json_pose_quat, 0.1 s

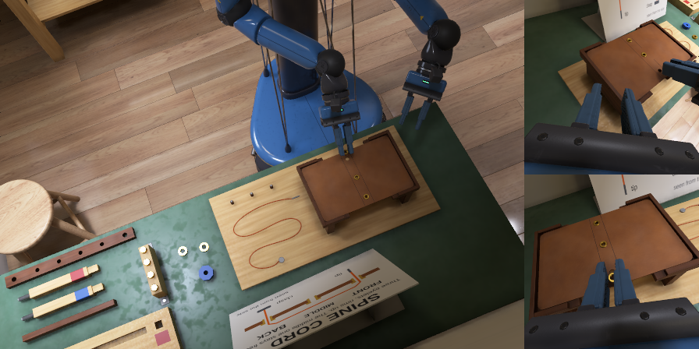R 509 -106 143, 79 -14 -59, -18 -98 0, 13. L 523 65 184, 55 -58 -60, -71 -70 2, 30. Base. Camera 997 -394 1375, -38 5 -92, 36 93 -10
{"right": {"position": [0.509, -0.106, 0.143], "rotation": [0.040, 0.888, -0.081, 0.451], "gripper": 0.013}, "left": {"position": [0.523, 0.065, 0.184], "rotation": [0.180, 0.827, -0.340, 0.410], "gripper": 0.030}, "base": [0.000, 0.000, 0.000]}

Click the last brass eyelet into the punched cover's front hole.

{"right": {"position": [0.522, -0.106, 0.138], "gripper": 0.000}}
